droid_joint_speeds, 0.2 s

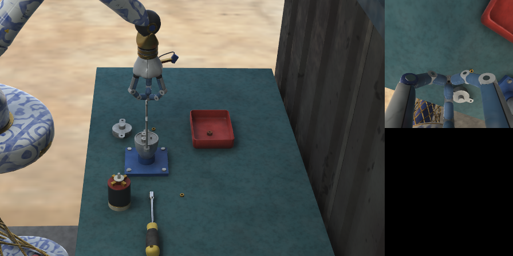R joints -44 34 2 99 -1 46 114, 401 342 72, 1 1 -100, 37 -93 -1, 10, tips 0 -13 132, 12 6 132, -11 6 132. Torso joints 523. Base. Camera 1089 -1169 1113, -28 77 -57, 93 36 4

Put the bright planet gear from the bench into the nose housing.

[0.18, -0.39, -0.11, -0.03, 0.07, 0.45, -0.01, 1.00, 0.000, 0.000, 0.000, 0.000, 0.000, 0.000, 0.000, 0.000, 0.000, 0.000, 0.000, 0.000, 0.00]
